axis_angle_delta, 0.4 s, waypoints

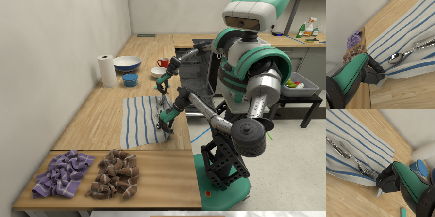R 417 -176 972, -12 -1 -99, 99 10 -12, 0, tips 15 40 124, 21 53 126, 4 48 126, -12 47 122, -28 49 109. L 393 173 962, -6 -1 -100, -99 -15 6, 0, tips 13 -38 125, 19 -50 126, 5 -51 125, -13 -47 122, -28 -49 109. Base. Camera 397 856 1557, 2 -82 -57, -100 -2 -1

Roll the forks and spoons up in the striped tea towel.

right position: 2.8 0.2 0.0; rotation: -0.18 0.93 0.32 5.6; thumb: 0.2 1.9 -0.8; index: -0.1 -1.3 -0.6; middle: 0.1 -0.7 -0.3; ring: 0.0 0.1 0.0; little: 0.0 0.0 0.0
left position: 1.4 -0.1 0.3; rotation: -0.10 1.00 0.02 2.8; gripper: 0.0; thumb: 0.4 -2.4 -0.9; index: 0.0 1.3 -0.6; middle: 0.0 0.5 -0.3; ring: 0.0 0.0 0.0; little: 0.0 0.0 0.0
base: 0.0 0.0 0.0
